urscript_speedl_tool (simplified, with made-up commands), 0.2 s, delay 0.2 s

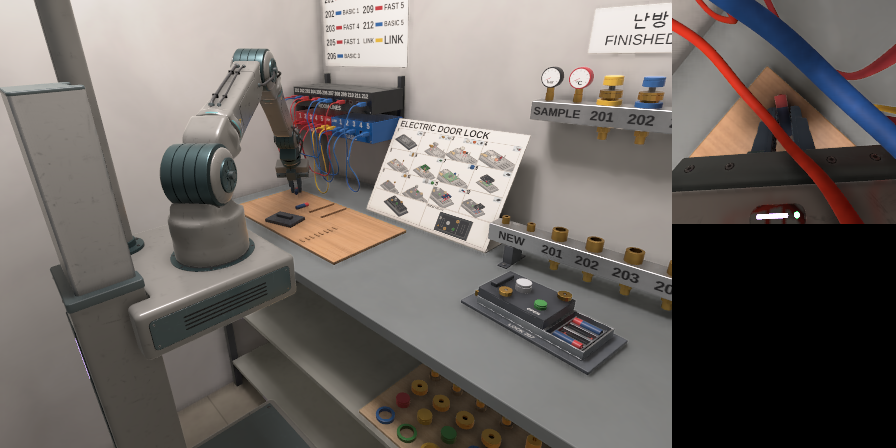R -167 485 1454, 3 92 39, 100 0 -6, 15. Base. Camera 511, -2 40 92, 100 5 0

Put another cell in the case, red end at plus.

speedl(in_tool([-0.009, 0.007, -0.026, -0.01, 0.00, 0.02]), a=5)
rq_move(232)
set_base([0.000, 0.000, 0.00])
